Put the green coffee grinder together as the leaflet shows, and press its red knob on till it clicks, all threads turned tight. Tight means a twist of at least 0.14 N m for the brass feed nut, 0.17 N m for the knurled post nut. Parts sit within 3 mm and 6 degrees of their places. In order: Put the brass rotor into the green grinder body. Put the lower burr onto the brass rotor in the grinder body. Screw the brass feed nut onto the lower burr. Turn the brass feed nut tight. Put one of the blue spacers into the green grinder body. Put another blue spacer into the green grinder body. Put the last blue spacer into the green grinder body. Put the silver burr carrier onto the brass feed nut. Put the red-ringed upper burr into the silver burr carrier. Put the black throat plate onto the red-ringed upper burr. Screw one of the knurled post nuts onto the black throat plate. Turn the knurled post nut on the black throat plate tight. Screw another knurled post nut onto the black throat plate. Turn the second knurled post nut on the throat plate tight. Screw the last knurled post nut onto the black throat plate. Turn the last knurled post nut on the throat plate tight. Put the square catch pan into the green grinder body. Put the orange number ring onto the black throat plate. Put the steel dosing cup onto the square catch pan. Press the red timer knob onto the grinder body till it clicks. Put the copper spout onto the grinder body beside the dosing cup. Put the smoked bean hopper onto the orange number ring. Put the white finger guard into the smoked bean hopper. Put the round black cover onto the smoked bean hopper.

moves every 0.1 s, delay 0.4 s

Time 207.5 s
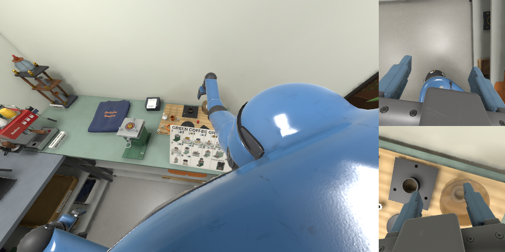C555 R527679448489594531595501532068e535617350 L370680242468594512537501593094e458654207 E462555

hold
hold
B505504500
B512511499
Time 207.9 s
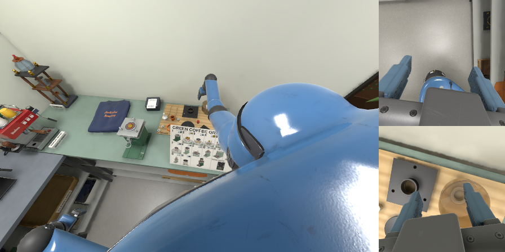C555 R528680449489594531595500532068e535617351 L370680242468594512537501593094e459654207 E462555

B520518498
B526522498
B529524498
B529524498
